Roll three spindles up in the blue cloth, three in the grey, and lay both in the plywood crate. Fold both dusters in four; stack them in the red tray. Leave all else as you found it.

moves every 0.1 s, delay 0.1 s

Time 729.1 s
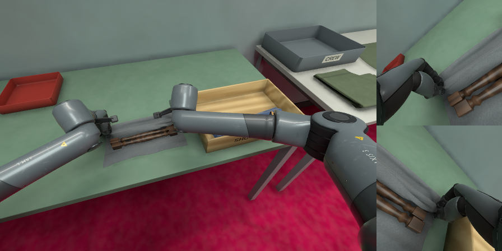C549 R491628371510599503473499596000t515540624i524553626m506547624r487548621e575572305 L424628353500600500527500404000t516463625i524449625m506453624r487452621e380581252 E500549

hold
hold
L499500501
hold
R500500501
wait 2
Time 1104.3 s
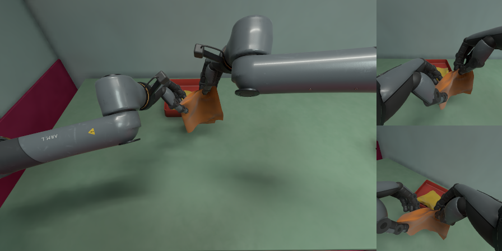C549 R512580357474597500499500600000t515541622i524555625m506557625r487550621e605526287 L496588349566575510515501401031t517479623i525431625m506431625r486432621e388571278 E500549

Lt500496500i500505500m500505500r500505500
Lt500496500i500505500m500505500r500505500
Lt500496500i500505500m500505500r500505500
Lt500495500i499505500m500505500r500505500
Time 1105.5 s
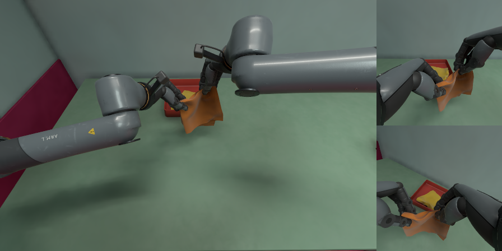C549 R512580357474597500499500600000t515541622i524555625m506557625r487550621e605526287 L496588349566575510515501401001t517467625i524449625m506450626r487451621e388571278 E500549

Lt501487496i499508497m500506497
Lt501482494i499511496m500507496
Lt501481494i499512496
hold
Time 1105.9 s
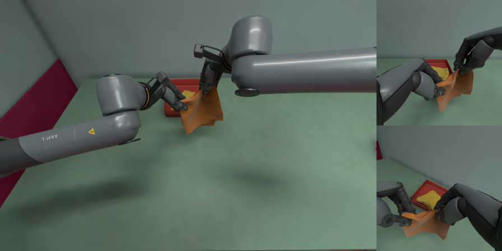C549 R512580357474597500499500600000t515541622i524555625m506557625r487550621e605526287 L496588349566575510515501401000t517466624i524449625m506449626r487452621e388571278 E500549

hold
Lm500508496
hold
hold
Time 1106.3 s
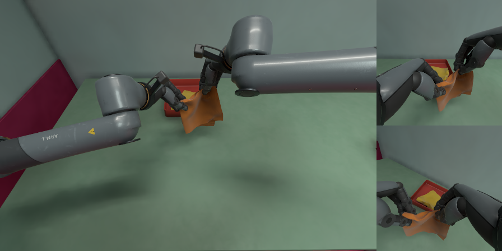C549 R512580357475597500499500600000t515541622i524555625m506557625r487550621e605526287 L496588349566575510515501401000t517466624i524449625m506449626r487452621e388571278 E500549

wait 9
R500499501 L500499501
R500499502 L500498503
R500498503501500499500 L499496507500501500500
R500497505 L498495509501502500500
R500496507501500499500 L497494511502502501500
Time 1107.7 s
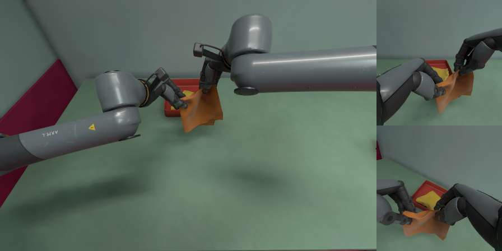C549 R512580358475597501499499600000t515541622i524555625m506557625r487550621e604525287 L496587351566574510514501401000t517466624i524449625m506449626r487452621e388570279 E500549

R500496507502500498500 L497494513502502501500
R500496507 L497493514501503501500
R500496508502500499500 L497493513501503501500
R499496508502500499500 L496493513502502500500
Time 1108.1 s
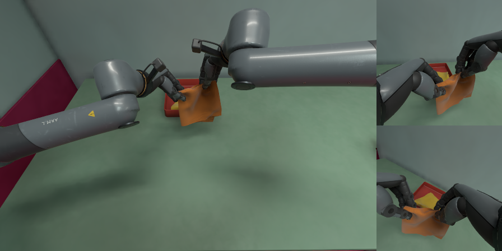C549 R513578361477597503499497600000t515541622i524555625m506557625r487550621e603525289 L494584356565575509510503401000t517466624i524449625m506449626r487452621e389568280 E500549

R499496507502500498500 L497493513502502500500
R500496507502500498500 L497493513501503501500
R500496508 L497493513501503501500e501490505
R500496508501500499500 L497493514502502501500
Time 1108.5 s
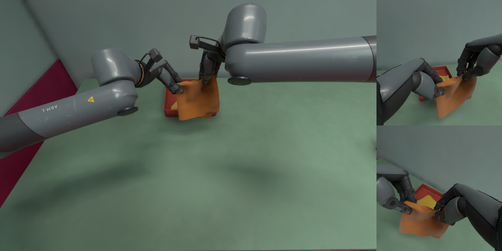C549 R512576365480598506499494600000t515541622i524555625m506557625r487550621e601525290 L493582362565576508506505400000t517466624i524449625m506449626r487452621e389566282 E500549

R500496507502500498500 L497493513502502500500
R500497507502500498500 L497493511502502500500
R500497506 L497494510501502500500
R500498504501501499500 L498496508
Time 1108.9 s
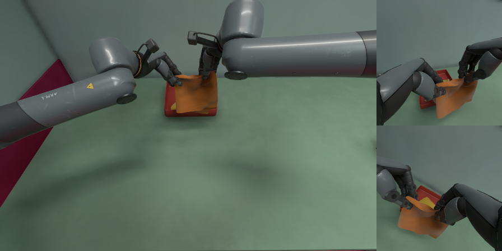C549 R512575368482598507499492600000t515541622i524555625m506557625r487550621e600525291 L492579368565576508502508400000t517466624i524449625m506449626r487452621e390563284 E500549

R500499502 L499498504501501501500
R501499501 L499499502
L499499500500500500500
hold
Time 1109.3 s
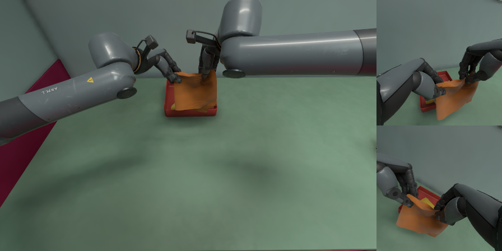C549 R512574369483598508499491600000t515541622i524555625m506557625r487550621e599524292 L492578369564576507501509400000t517466624i524449625m506449626r487452621e391562285 E500549

L499500500
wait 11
R500499501 L500499501
R500499503501500500500 L500498503501500500500
R500497507502499500500 L500496507
R500496510502499500500 L500495510502500500500
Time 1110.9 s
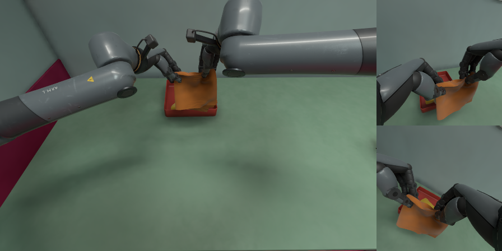C549 R512574370482598509500491600000t515541622i524555625m506557625r487550621e599524292 L492578370564576508501509400000t517466624i524449625m506449626r487452621e391562285 E500549

R499495513502500500500 L500494513503500500500
R499495515503500500500 L500494515503500500500
R499495515503500500500e494498504 L500494516503500500500
R500497515503500500500 L500496516503500500500
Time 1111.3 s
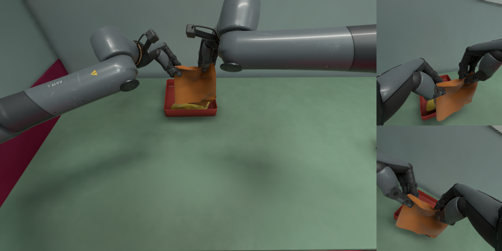C549 R512572376482598512499488599000t515541622i524555625m506557625r487550621e597525294 L492575376564576510501512401000t517466624i524449625m506449626r487452621e393562288 E500549

R500498516503500500500 L500497516503500500500
R499500516503500500500 L500499516503500500500
R499500516504500500500 L499500517504500500500
R499501516504500500500 L499501517504500499500
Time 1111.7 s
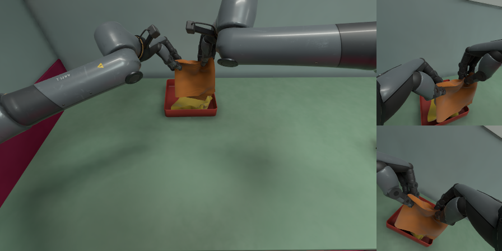C549 R512571383483597516499483599000t515541622i524555625m506557625r487550621e594525296 L492574383564576513501517401000t517466624i524449625m506449626r487452621e396562291 E500549

R500501516504500500500 L500501517503500499500
R500501516504500500500 L500500517503500500500
R500501516503500500500 L500500516504500500500e507499506
R500501516503500500500 L499501516504499500500
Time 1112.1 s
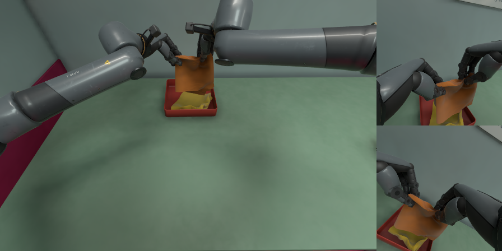C549 R512571390483596522499478598000t515541622i524555625m506557625r487550621e592528298 L492574391564575517500521402000t517466624i524449625m506449626r487452621e400564293 E500549

R499501516504500500500 L499501516504499500500
R500502516504500500500 L499502516503500500500
R500504516504500501500e493504505 L500504516503500500500
R500505515504500501500 L500505516504500500500
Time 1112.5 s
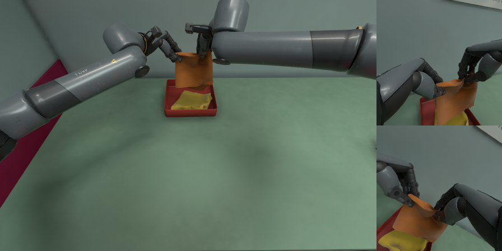C549 R511572398483595526498473596000t515541622i524555625m506557625r487550621e589530301 L491575398564574521501526404000t517466624i524449625m506449626r487452621e403564296 E500549

R500506515504500500500 L500506516504500500500
R500507514504500500500 L499506515505500500500
R500507514505500500500 L500507515505499500500
R500508514505500500500 L500508515504499500500
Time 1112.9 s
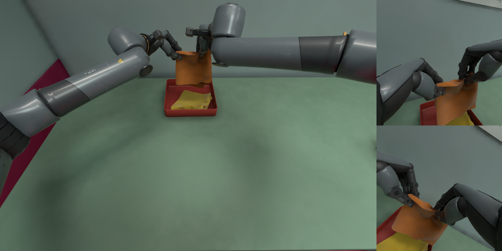C549 R511575404482593531499468595000t515541622i524555625m506557625r487550621e586533303 L491578405564573525500532405000t517466624i524449625m506449626r487452621e407566298 E500549

R500508514504500500500 L500508514504500499500
R500509513504500500500 L499509513504500499500
R500511510504500500500 L499512511503500500500
R499513508503500500500 L500513509503500500500
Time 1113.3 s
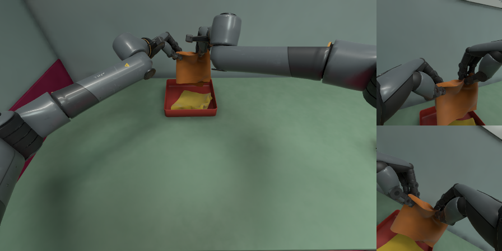C549 R511578411483591537499462593000t515541622i524555625m506557625r487550621e583538305 L491581412564571529501538407000t517466624i524449625m506449626r487452621e411569300 E500549

R500513506503500501500 L500513506503499500500
R500512504 L500512504502499500500
R500509503502500500500e498503501 L500508503
R500504502e498501501 L500504502501500500500
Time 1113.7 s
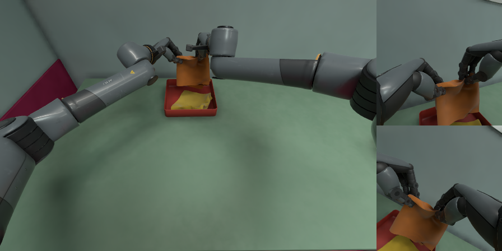C549 R511584414482590540499459591000t515541622i524555625m506557625r487550621e582543306 L491587415564570532501541409000t517466624i524449625m506449626r487452621e414572300 E500549

hold
hold
hold
hold
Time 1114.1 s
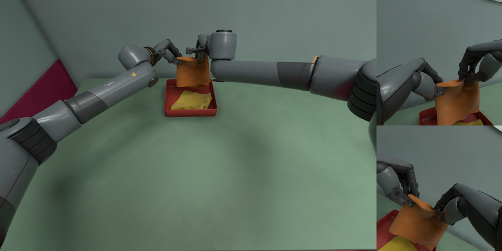C549 R511585415482589542498457590000t515541622i524555625m506557625r487550621e582543306 L491588416564570533501542409000t517466624i524449625m506449626r487452621e415573300 E500549

hold
hold
hold
hold
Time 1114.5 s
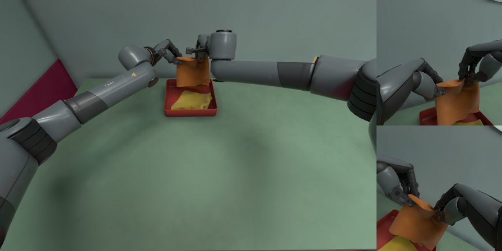C549 R511585415482589542498458591000t515541622i524555625m506557625r487550621e582543306 L491588416564570533501542409000t517466624i524449625m506449626r487452621e415573300 E500549

hold
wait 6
R500501501 L500500501
R500501502499500500500 L500501503
R499501505498500500500 L499502505499501500500
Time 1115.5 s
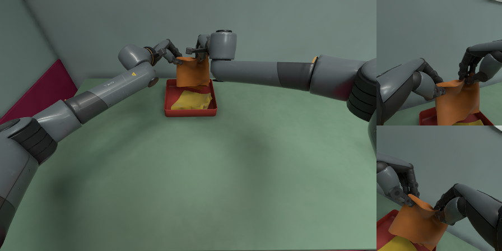C549 R511586415482589541499458591000t515541622i524555625m506557625r487550621e582543306 L491588416564570533501542409000t517466624i524449625m506449626r487452621e415573300 E500549

R498501508498500500500 L499502507497501500500
R498501510497501500500 L498501510497500500500
R498501512497501500500 L499502511497500500500
R498502512497500500500 L499503511497500500500e509483509
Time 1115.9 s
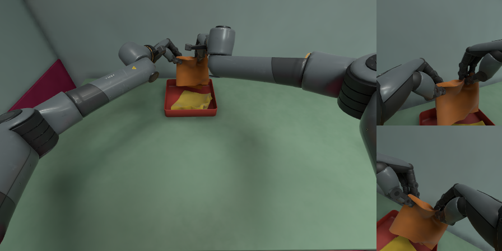C549 R511586419483591538499462592000t515541622i524555625m506557625r487550621e578543308 L491589420564571530500539408000t517466624i524449625m506449626r487452621e417569302 E500549

R498503511497500500500 L499503511497500500500
R499503510497500500500 L499504510497500500500
R499505509498500500500 L499505509497500500500
R499507508498500500500 L499507508
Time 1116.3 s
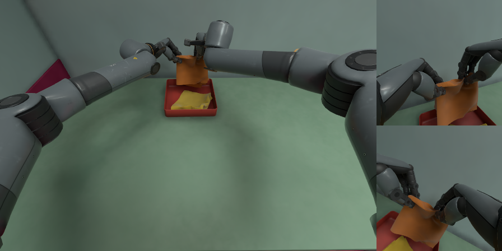C549 R510588423482593533499466594000t515541622i524555625m506557625r487550621e571543310 L490591424564572526500534406000t517466624i524449625m506449626r487452621e422562306 E500549

R499508507 L499509507498500500500
R499509506499501500500 L500510505
R500510504 L500509504499500500500
R500510501499500500500 L500511501499500501500
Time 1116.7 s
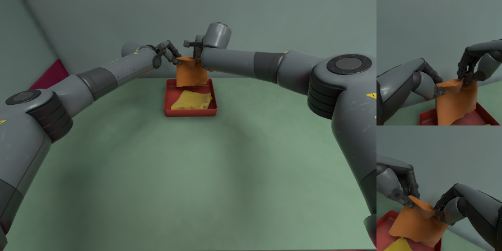C549 R509592426482593531500468595000t515541622i524555625m506557625r487550621e566545311 L490595427565572525500532405000t517466624i524449625m506449626r487452621e427561308 E500549

R500511499 L500511499
R500511497e502501500 L499510497
R500510495 L499509496e495501498
R500507493 L499508494
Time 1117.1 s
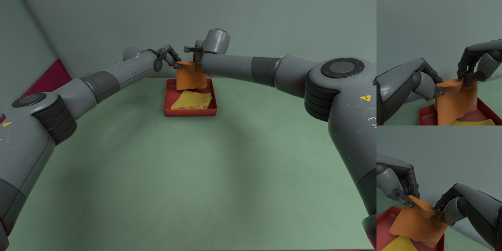C549 R509596426482594530499469595000t515541622i524555625m506557625r487550621e565547311 L489599426564573524500531405000t517466624i524449625m506449626r487452621e428563308 E500549

R501507491 L500507491
R501506490501500500500 L500507490
R500505490 L500505489501499500500
R500505489 L501505488
